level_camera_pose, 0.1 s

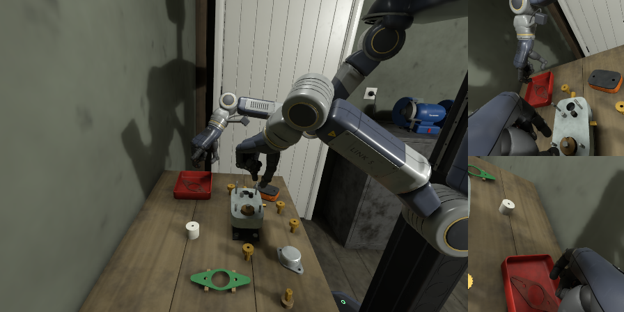R -78 351 714, -3 100 -4, -64 -5 -77, 32, tips 15 15 107, 16 79 108, 6 44 74, -10 41 66, -22 39 60. L 74 256 469, 1 100 6, 50 4 -86, 6, tips 15 -31 124, 15 -61 125, 6 -43 75, -10 -40 66, -22 -39 60. Base. Camera 430, 2 39 92, 100 -6 0
R481588428497600496436495423032t500500500i500500500m500500500r500500500l500500500 L519564367501600506550504414006t500500500i500500500m500500500r500500500l500500500 B500500500

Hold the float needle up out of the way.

Rr500500499 L517564365499600502550502413007i500499500r500500501l500500501
